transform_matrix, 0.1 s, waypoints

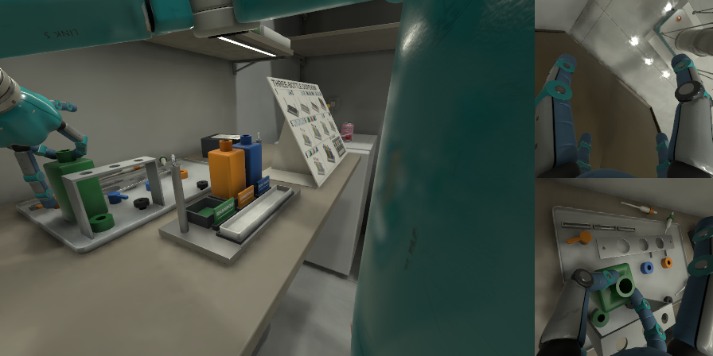R 601 -215 130, 50 -52 -70, -72 -70 0, 18, tips 0 -16 122, 91 0 113, 0 15 122, -91 0 113. L 358 397 277, 0 0 -100, 0 -100 0, 126, tips 0 73 123, 73 0 123, 0 -73 123, -73 0 123. Base. Head -60 20. Camera 124 -80 219, 47 -81 -35, -86 -51 0
right matrix: 0.487 -0.718 0.497 0.601 -0.498 -0.696 -0.518 -0.215 0.717 0.005 -0.697 0.130; gripper: 0.018; thumb: 0.000 -0.016 0.122; index: 0.091 0.000 0.113; middle: 0.000 0.015 0.122; ring: -0.091 0.000 0.113
left matrix: 1.000 0.000 -0.002 0.358 0.000 -1.000 0.000 0.397 -0.002 0.000 -1.000 0.277; gripper: 0.126; thumb: 0.000 0.073 0.123; index: 0.073 0.000 0.123; middle: 0.000 -0.073 0.123; ring: -0.073 0.000 0.123
base: 0.000 0.000 0.000
head: -1.039 0.357

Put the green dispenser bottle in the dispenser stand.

right matrix: 0.484 -0.721 0.496 0.601 -0.509 -0.693 -0.511 -0.215 0.712 -0.005 -0.702 0.131; gripper: 0.003; thumb: 0.000 0.000 0.113; index: 0.087 0.000 0.116; middle: 0.000 -0.008 0.108; ring: -0.085 0.000 0.117
left matrix: 1.000 0.000 -0.001 0.358 0.000 -1.000 0.000 0.397 -0.001 0.000 -1.000 0.277
head: -1.034 0.358
